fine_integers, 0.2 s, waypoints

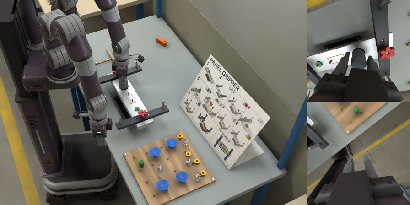R 211 -449 165, 1 0 -100, -10 -100 0, 33. L 308 -68 102, 0 0 -100, 12 99 0, 55. Base. Camera 321 -1416 1448, 7 66 -74, 100 -10 0
21105,-44937,16518,-31378,1532,-99,3292,30793,-6791,10227,-1858,-31321,22,5543,0,0,0

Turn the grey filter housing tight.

21094,-44940,16520,-31391,1532,-113,3292,30777,-6795,10261,4965,-30979,18,5543,-1,0,-3
